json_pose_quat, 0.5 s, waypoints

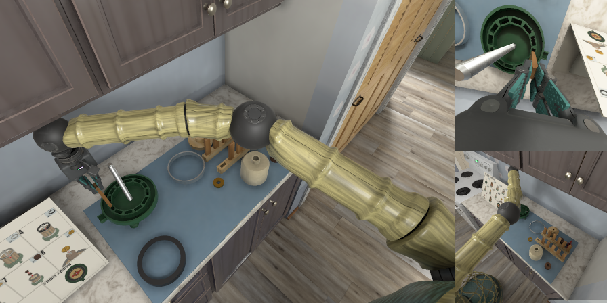R 935 152 224, 0 -1 -100, 8 100 -1, 9. Base. Camera 336 187 923, 42 -46 -78, -74 -68 0
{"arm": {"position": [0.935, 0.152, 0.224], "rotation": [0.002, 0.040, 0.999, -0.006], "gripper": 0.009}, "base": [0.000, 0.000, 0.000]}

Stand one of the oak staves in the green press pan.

{"arm": {"position": [0.927, 0.152, 0.217], "rotation": [0.006, 0.035, 0.999, -0.001], "gripper": 0.000}}
